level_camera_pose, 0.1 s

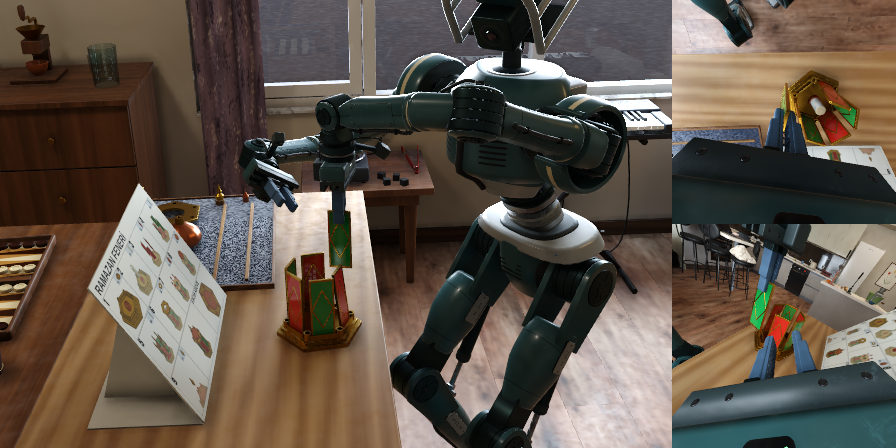R -125 695 1604, 38 17 -91, -72 -56 -41, 24. L -14 678 1492, 0 100 0, -21 0 -98, 4. Base. Camera 880, -1 42 91, 100 3 0
R469674651538517409428444459024 L496669623500600500479500402004 B500500500

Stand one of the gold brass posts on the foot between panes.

R462673652531526409452421461024 L499673618500600500446500416000
